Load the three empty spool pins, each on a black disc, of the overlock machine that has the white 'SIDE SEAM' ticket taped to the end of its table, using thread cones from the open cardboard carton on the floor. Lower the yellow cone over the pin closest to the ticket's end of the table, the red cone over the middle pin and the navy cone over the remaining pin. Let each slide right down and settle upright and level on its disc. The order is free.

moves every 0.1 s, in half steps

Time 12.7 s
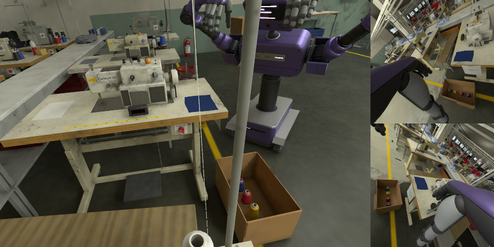C532 R559540615500600500440500420168t526482716i537682718m507683719r478684713l451681680e508524722 L634528527500600500559500580168t526519716i537318718m507317719r478316713l451319680e754521532

R501498503 L501498503
R500506500e479542449 L500506500e453546467
R499522497e464584408 L498522499e412598437
R496540494503500499500e469586421 L494542493e419602445
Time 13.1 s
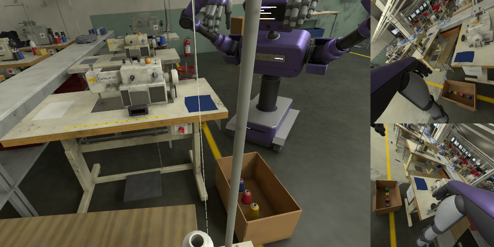C532 R559544614499600498440498420168t526481716i537682718m507683719r478684713l451681680e505531714 L634531526498600499559502581168t526519716i537318718m507317719r478316713l451319680e747529526

R499536497e486558457 L497540497e453566473
R508506508 L509506510
R510486513499500502500 L511482516
R506492507499500502500
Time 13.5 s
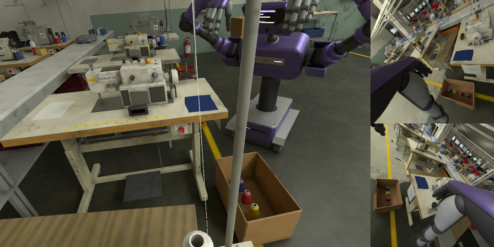C532 R560545615499600499440499420168t526481716i537682718m507683719r478684713l451681680e504536710 L635532528499600500559501580168t526519716i537318718m507317719r478316713l451319680e743536524

L498506499
hold
hold
hold
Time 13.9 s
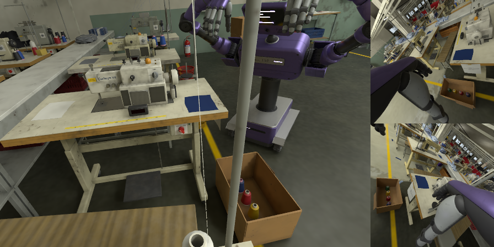C532 R559546615500600500440500420168t526481716i537682718m507683719r478684713l451681680e504536710 L635534527500600500559500580168t526519716i537318718m507317719r478316713l451319680e743536524

Ri502500500m501500500r500482502l500496502
Ri503500500m502500500r501428488l503461511
Ri504500500m503500500r503398448l510407492
Rm503500500r504416408l513396443
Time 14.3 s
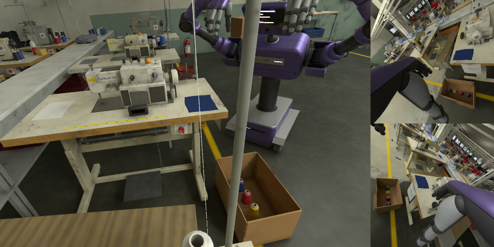C532 R559547615500600500440500420168t526482716i540682718m509683719r479606696l455630690e504536710 L634534527500600500559500580168t526519716i537318718m507317719r478316713l451319680e743536524

Rr503464422l508437421
Rr501494460l502485440
Rl500501479
Rr501500497l502500496
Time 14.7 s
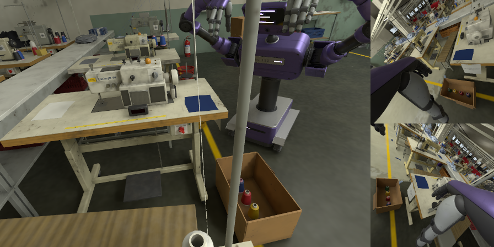C532 R559547615500600500440500420168t526481716i541682718m511683719r482570617l462567609e504536710 L634534527500600500559500580168t526519716i537318718m507317719r478316713l451319680e743536524

Rl501500497
Rr500501499l501500497 Li502500500m501500500r500518502l500504502
Rl501501497 Li503500500m502500500r501572489l503539511
Rl501501498 Li504500500m503500500r503602448l510593492
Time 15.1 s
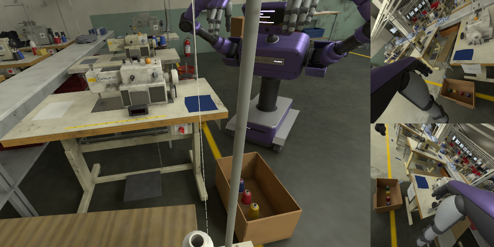C532 R559547615500600500440500420168t526481716i541682718m511683719r483570616l463567606e504536710 L635534527500600500559500580168t526519716i539318718m509317719r478370708l453347690e743536524

Rl500501498 Lm503500500r504584408l513604443
Lr503536421l508563421
Lr501506460l502515440
Ll500499479
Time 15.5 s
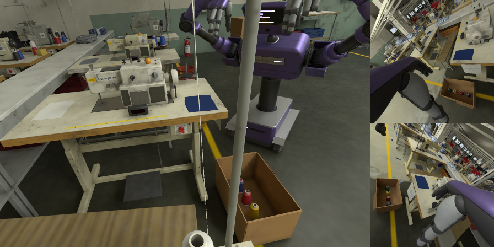C532 R559547615500600500440500420168t526481716i541682718m511683719r483570616l463568605e504536710 L635534527500600500559500581168t526519716i541318718m511317719r482430618l462433610e743536524

Rt500501500i500498501m500499500 Lr501500497l502500496
R502510490498496499500t500509502i500488501m500491500 Ll501500497
R504528471496492500500t500514502i500486501m500488500 Ll501500497
R506548452494488499500t500514501i500489500m500488500 Ll501499497
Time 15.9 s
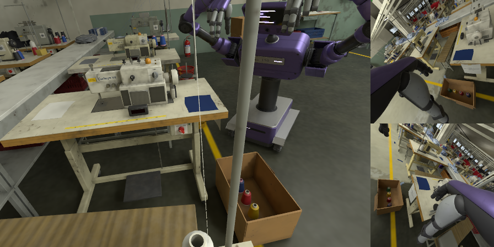C532 R560551610499600498444498417153t526491718i541669720m511673719r483570616l463568605e503538709 L634534527500600500559500580168t526519716i541318718m511317719r483430616l463433607e743536524

R508562436493484501500t500508500i500490499m500488500 Ll501499498
R509570430491484500500i500489500m500488500 Ll500499498
R510574426489484500500i500489500m500488500e468570473
R509576425487482499500t500503498i500488500m500488500e470570478
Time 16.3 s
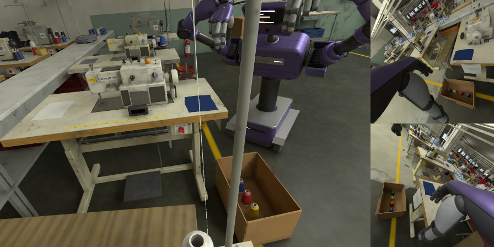C532 R562566594499600493455493411132t526497718i541655720m511657719r483570616l463568605e499548703 L635534527500600500559500580168t526519716i541318718m511317719r483430615l463432605e743536524

R509576425486482496500t500510500i500489500m500488500
R509576425486484496500t500512500i501489500m500488500
R508574427486486498500t500511500i501488500m500488500
R510574426486486498500t500511500i500488500m500488500
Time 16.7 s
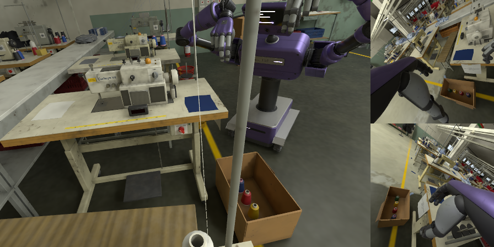C532 R564583577501599487466488407103t527511718i542639720m511641719r483570616l463568605e494561697 L635534527500600500559500580168t526519716i541318718m511317719r483430615l463432605e743536524

R510574426486486498500t500511500i500495500m500488500e480578476
R510576426484488497500t500511500i500495500m500495500e483576479 Le488512493
R510576426483490499500t500511500i500496500m500496500e484580478
R513574425484492502500t500511500e492572468
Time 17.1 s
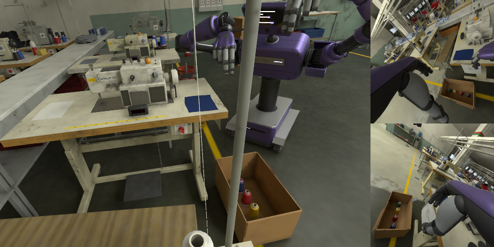C532 R566600559503598479475480405080t526526718i542632720m511633719r483570616l463568605e492574691 L634534527500600500559500580168t526519716i541318718m511317719r483430615l463432605e743536524

R517576427484496502500t500501500m500497500r500500499e497572462
R518576423486500503500t500508499i499495499m500495499r500500496l501501496e503568453
R518574423490502502500t500501500i500499500m500499500r500499500l500500499e511560444
R524570421494504504500t500508499i500497499m500498499r500500499l500501498e523546432
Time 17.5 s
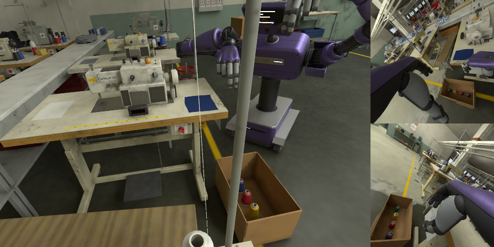C532 R569616542501597474476475406071t527531718i541629719m511629719r483570614l462568603e494584681 L634534527500600500559500581168t526519716i541318718m511317719r483430615l463432605e743536524

R526566420493508506500t500501500i500503500m500503500r500500502l500500502e530540426
R527568418495510507500e537540420
R528568416499510508500i500503501e547536413
R529566414500510509500e554532410
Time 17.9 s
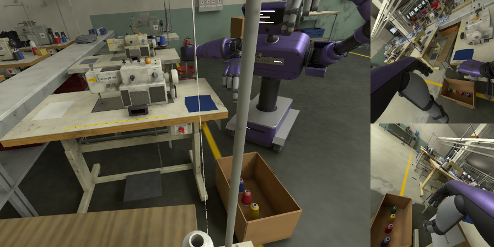C532 R575632524495597476471475407072t527533717i541632719m511631719r483570615l462568604e503588663 L634534527500600500559500580168t526519716i541318718m511317719r483430615l463432605e743536524

R531562415499512508500t500499500l501500500e560528413
R531562415500514509500
R531562413500514509500
R533564414502514510500
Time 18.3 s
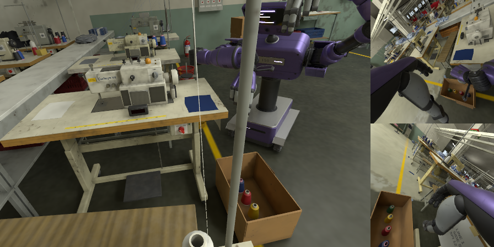C532 R581646505488598482463479409073t526532717i541632720m511631719r483570615l463568604e519591644 L635534527500600500559500581168t526519716i541318718m511317719r483430615l463432605e743536524

R531564415502516510500e591534416
R530566417500514509500e593536423
R527570422499512506500e591544431
R523580432498512504500e580556446
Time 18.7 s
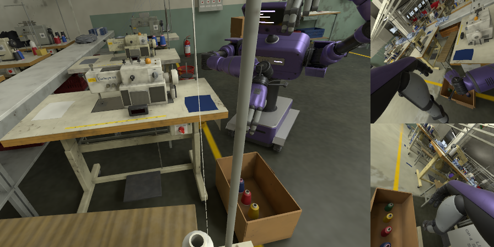C532 R587662488483598492455485412073t526532717i541632720m511632719r483570615l463568604e541595626 L635534527500600500559500580168t526519716i541318718m511317719r483430615l463432605e743536524

R520586439495512502500e575564454
R519592447493510501500e563570466
R516594454492508499500e552574477
R511598465491506496500e540576483
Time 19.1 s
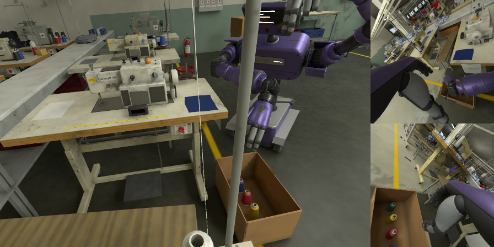C532 R591683477484599495448488416073t526532717i541632720m511632719r483570615l463568604e557606618 L635534527500600500559500580168t526519716i541318718m511317719r483430615l463432605e743536524

R508602473490506493500e530578491
R506604481489506491500e520580498
R504606486490504489500e512582503
R501608494490504489500e503582512
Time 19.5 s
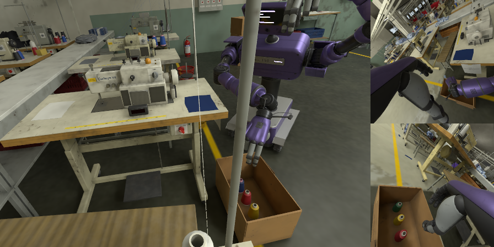C532 R592707473491599493444490418073t526532717i541632720m511632719r483570615l463568604e563620616 L635534527500600500559500580168t526519716i541318718m511317719r483430615l463432605e743536524

R497608501488504488500e497584516
R498606505489502486500e491582520
R495608511489502486500e487582525
R495612515489502486500e487584529
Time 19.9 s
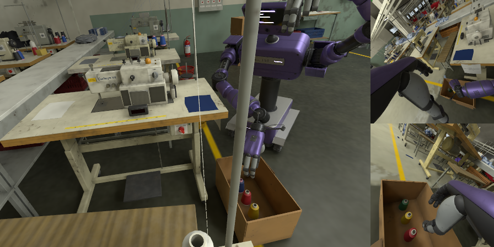C532 R592731473501599487441490420073t526532717i541632720m511632719r483570615l463568604e560635620 L635534527500600500559500580168t526519716i541318718m511317719r483430615l463432605e743536524

R494610519488502484500e486586533
R491604520488500484500e491600540
R493604521489500486500e500606544
R494604519490502487500e513590534
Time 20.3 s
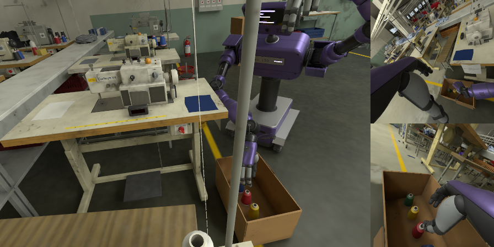C532 R592754477512597481440492420073t526532717i541632720m511632719r483570615l463568604e556653628 L634534527500600500559500580168t526519716i541318718m511317719r483430615l463432605e743536524

R496598514492502492500e527572523
R494574508493502495500e535552511
R499552506e535536504
R498528504
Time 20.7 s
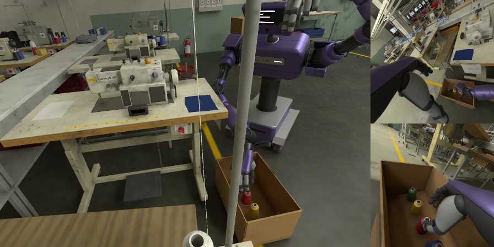C532 R591770478516596478440492421073t526532717i541632720m511632719r483570615l463568604e559663632 L635534527500600500559500580168t526519716i541318718m511317719r483430615l463432605e743536524

R501512503
R499502502
hold
hold
